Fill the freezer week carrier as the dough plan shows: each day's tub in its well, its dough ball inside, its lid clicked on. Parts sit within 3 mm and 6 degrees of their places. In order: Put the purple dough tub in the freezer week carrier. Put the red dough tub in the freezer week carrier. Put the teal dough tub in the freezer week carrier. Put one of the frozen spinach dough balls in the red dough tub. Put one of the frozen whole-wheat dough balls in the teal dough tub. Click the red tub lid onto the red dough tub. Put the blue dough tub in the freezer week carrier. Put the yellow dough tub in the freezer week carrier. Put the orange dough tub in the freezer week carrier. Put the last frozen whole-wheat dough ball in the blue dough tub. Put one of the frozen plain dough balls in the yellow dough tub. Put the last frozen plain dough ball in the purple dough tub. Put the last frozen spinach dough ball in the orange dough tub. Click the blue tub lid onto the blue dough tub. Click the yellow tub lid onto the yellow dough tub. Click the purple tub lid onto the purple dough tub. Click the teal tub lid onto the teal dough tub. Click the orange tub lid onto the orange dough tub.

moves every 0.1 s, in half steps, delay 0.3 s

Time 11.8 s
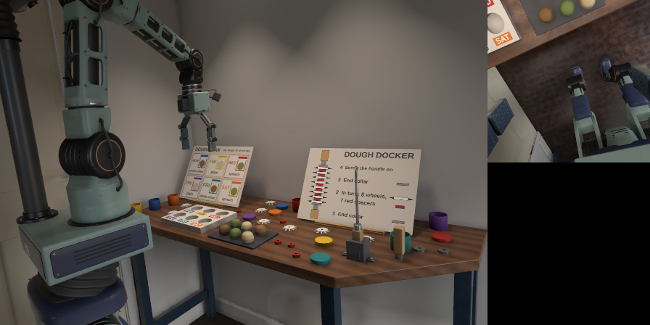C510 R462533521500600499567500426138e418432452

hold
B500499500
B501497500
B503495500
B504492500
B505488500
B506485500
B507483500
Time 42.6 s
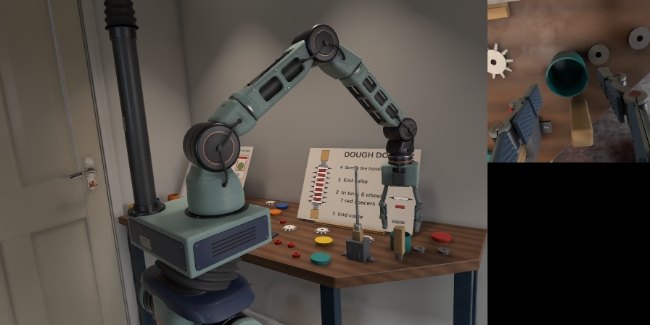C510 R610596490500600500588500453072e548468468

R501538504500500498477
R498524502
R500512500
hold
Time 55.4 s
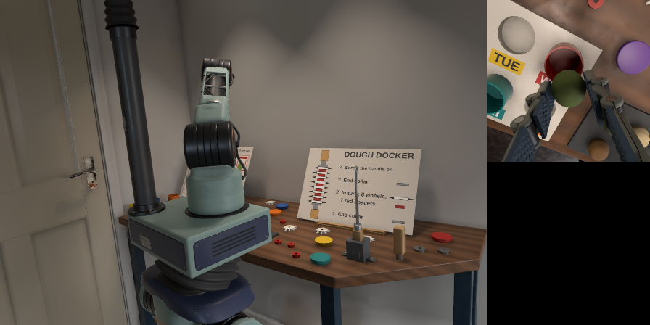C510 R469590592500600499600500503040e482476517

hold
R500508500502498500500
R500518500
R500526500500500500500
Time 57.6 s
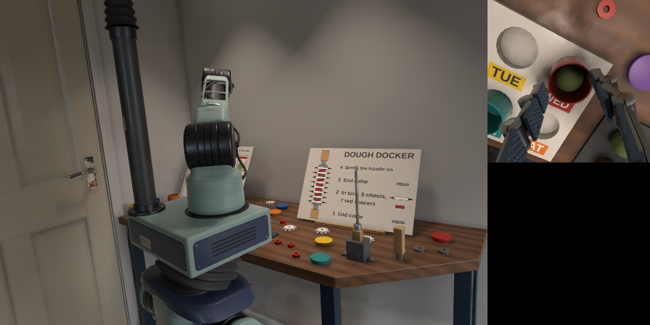C510 R468598594500600500600500503043e481482520

R500522502
R500520500
R504512499
R506508499
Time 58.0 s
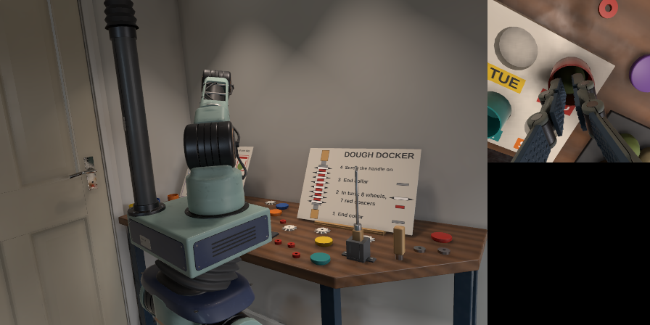C510 R468600594500600500600500503012e481483520

R506506499
R506504499
R504494499
R502482498
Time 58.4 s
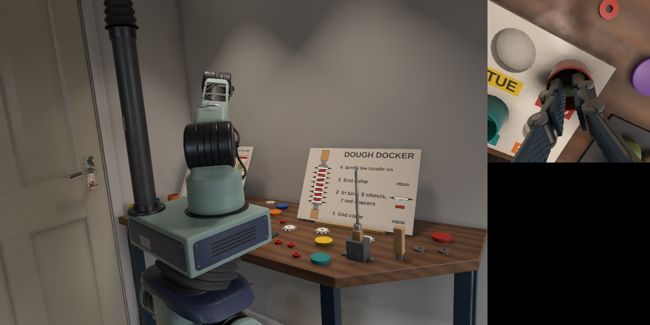C510 R469602594500600500600500503012e482484521

R500474498
R500474498500500500540
R500484500500500500540
R500494500500500500540
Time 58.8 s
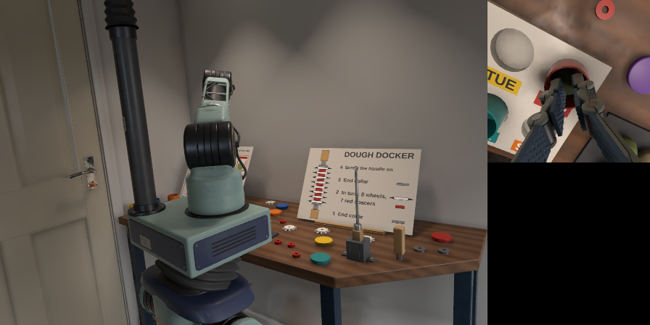C510 R469599594500600500600500503012e482482520

R500500502500500500540
R500500502500500500530
hold
hold
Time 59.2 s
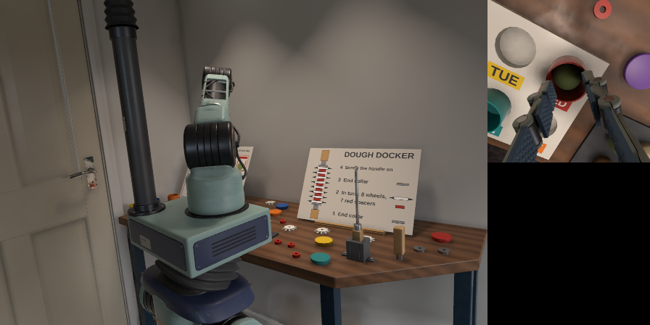C510 R469597594500600500600500503043e482481519

hold
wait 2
R502488492500500500490
R502476480
R504476452
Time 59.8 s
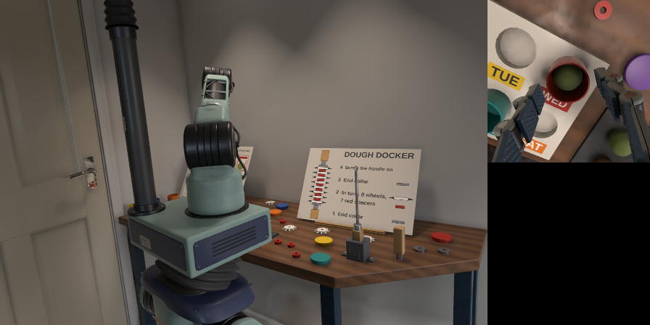C510 R469597594500600500600500503066e482481520

R507486420
R510496400
R511502394498498500500
R509508392
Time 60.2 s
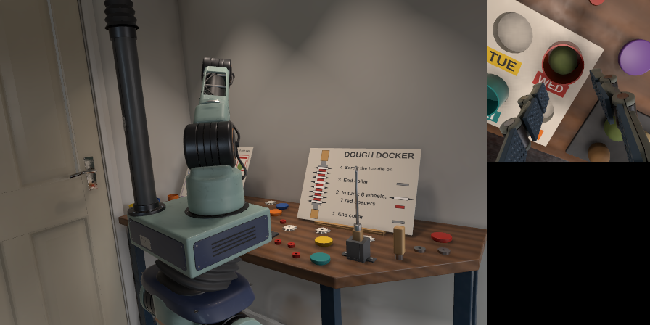C510 R470593586500600501600500503056e483475516

R509512392
R511514396
R510516408498498500500
R507516432
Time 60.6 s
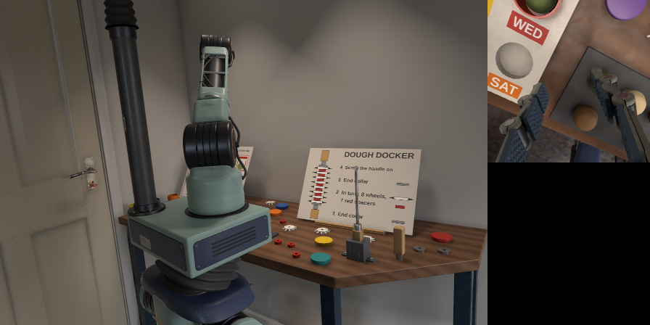C510 R472594563500600501600500504056e484460505

R503514460
R500508482
hold
R500500500
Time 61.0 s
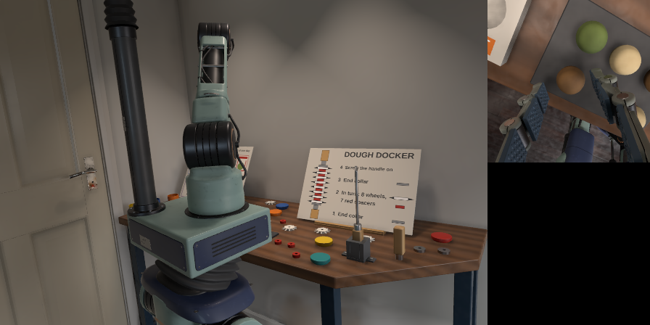C510 R474597546500600501600500505056e484453498

hold
R500502500
R500514502
R500526502
R500538502
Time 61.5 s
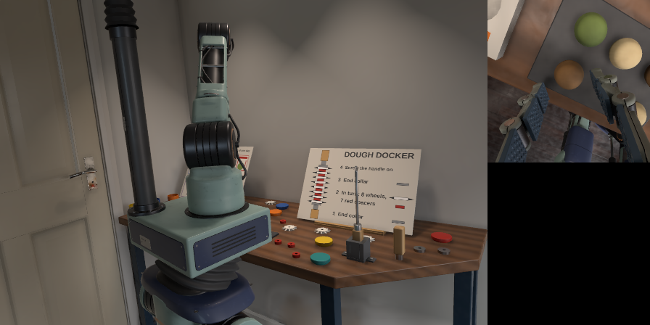C510 R474598544500600500600500505056e484453498

R500542500
R500538500
R500528500500500500484
R500518500
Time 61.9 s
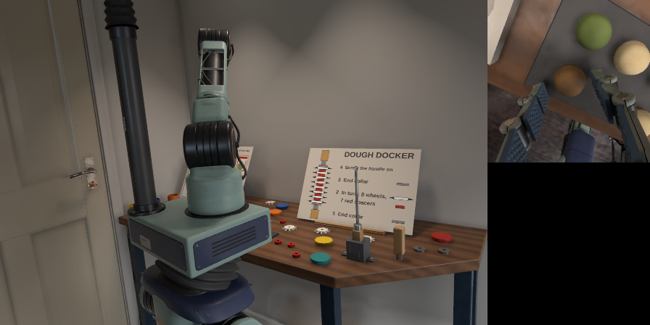C510 R474604544500600500600500505056e484456502

R500510500
R500504500
hold
hold
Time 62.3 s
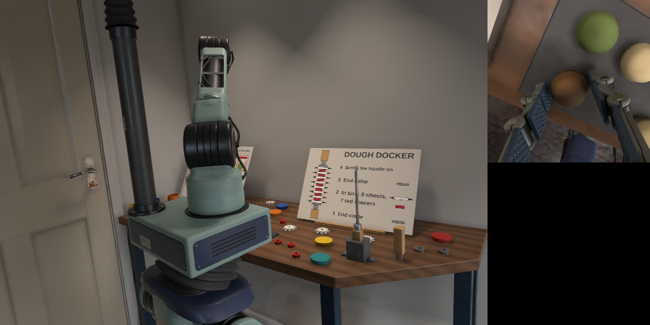C510 R474610544500600500600500505044e483461506

hold
R500502500500500500497
R500502500500500500496
R500502500500500500490
R500502500500500500505
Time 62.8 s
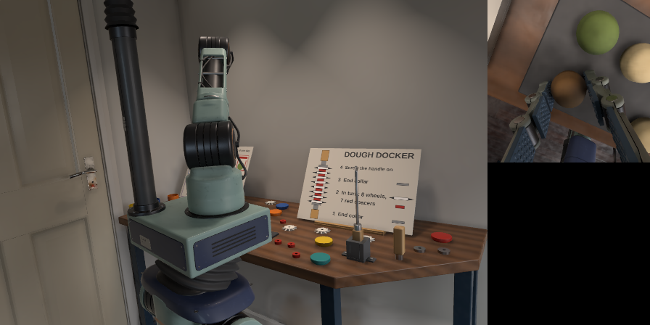C510 R474610544500600500600500505041e483461506

hold
hold
R502500500500500500497
hold
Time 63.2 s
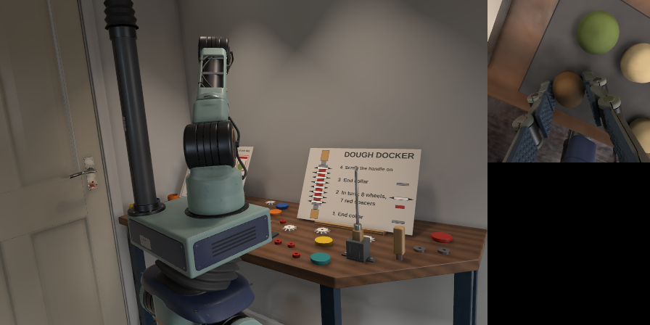C510 R474610544500600500600500505036e483461506

hold
hold
hold
hold
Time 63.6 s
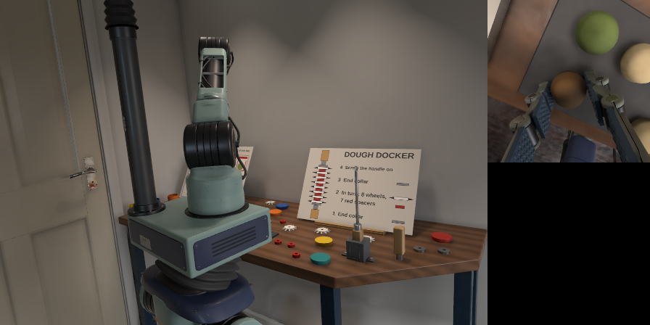C510 R474610544500600500600500505041e483461506

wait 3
R500486500
R498468502
R495444505
R487428513
R470428534
R453440557500502500500
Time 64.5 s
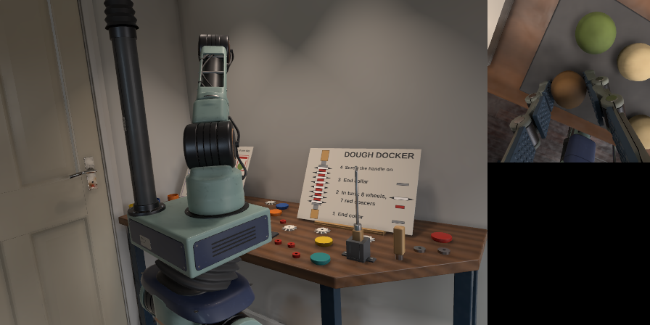C510 R474605545500600500600500505040e484457502

R439458571
R436476576
R434490578
R433496580
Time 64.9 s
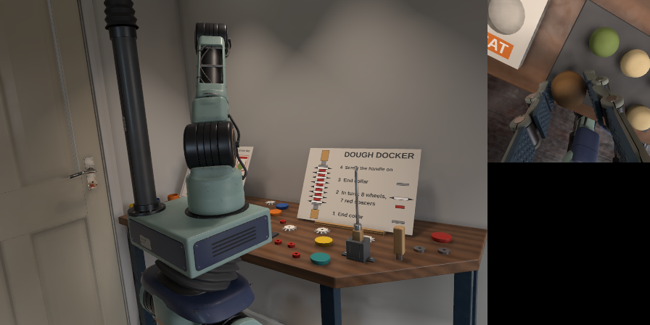C510 R466591554500600500600500504040e480454499

R433498580
R435500580502502500500
R439504575
R445508566
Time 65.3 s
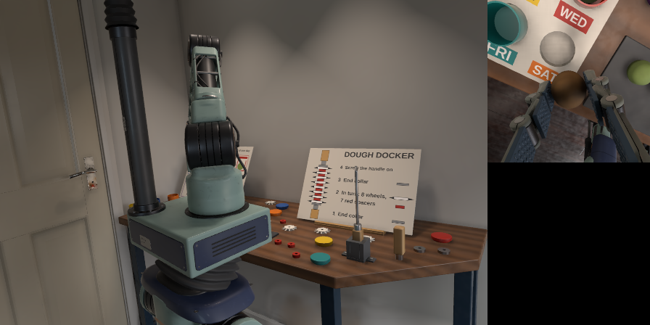C510 R454588569500600500600500504040e475461506

R461510547
R478512528
R491508512
hold
